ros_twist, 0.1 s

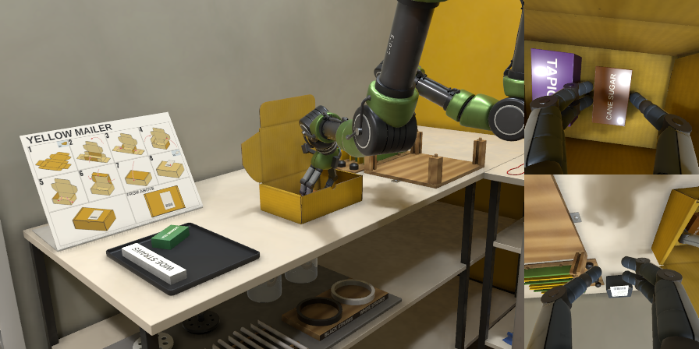R 528 -266 966, 42 0 -91, 0 100 0, 28, tips 0 -23 145, 12 22 146, -12 22 146. L 572 -36 826, 26 7 -96, 1 -100 -7, 52, tips 0 35 145, 12 -34 147, -12 -34 146. Base. Camera -402 1020 1306, 72 -63 -28, -67 -74 -5

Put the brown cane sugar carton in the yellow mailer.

right_twist: {linear: {x: 0.000, y: 0.000, z: 0.000}, angular: {x: 0.00, y: 0.00, z: 0.00}}
right_gripper: {position: 0.027}
right_thumb: {thumb_x: 0.000, thumb_y: 0.000, thumb_z: 0.000}
right_index: {index_x: 0.000, index_y: 0.000, index_z: 0.000}
right_middle: {middle_x: 0.000, middle_y: 0.000, middle_z: 0.000}
left_twist: {linear: {x: 0.001, y: 0.001, z: 0.170}, angular: {x: 0.03, y: -0.07, z: 0.00}}
left_gripper: {position: 0.052}
left_thumb: {thumb_x: 0.000, thumb_y: 0.000, thumb_z: 0.000}
left_index: {index_x: 0.000, index_y: 0.000, index_z: 0.000}
left_middle: {middle_x: 0.000, middle_y: 0.000, middle_z: 0.000}
cmd_vel: {linear: {x: 0.000, y: 0.000}, angular: {z: 0.00}}
